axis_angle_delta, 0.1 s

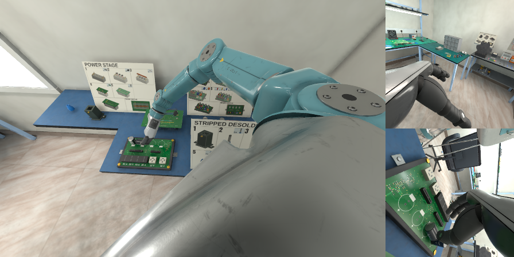R 490 -106 880, 43 37 -82, -65 76 1, 43, tips 15 18 124, 21 76 125, 4 76 125. L 421 297 1185, 76 11 -64, 15 -99 0, 96, tips 15 12 123, 21 -106 124, 4 -106 125. Base. Head -44 56. Camera 90 -49 1448, 40 -38 -83, -69 -72 0

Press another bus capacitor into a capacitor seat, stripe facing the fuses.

right position: 0.1 0.1 0.0; rotation: -0.34 0.25 -0.91 0.2; gripper: 4.2; thumb: 0.0 0.0 0.0; index: 0.0 0.0 0.0
left position: 0.0 0.0 0.0
base: 0.0 0.0 0.0
